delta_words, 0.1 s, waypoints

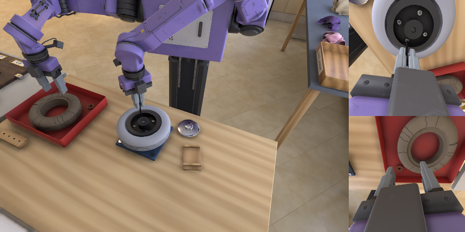R -429 466 563, 0 100 0, -98 0 21, 56. L -119 487 512, 0 100 0, -83 0 -56, 8. Base. Camera 637, 1 73 68, 100 -2 0

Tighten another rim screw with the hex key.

R right 0 ccw 1 L right 1 down 7 tipaway 0 close 8 B500500500
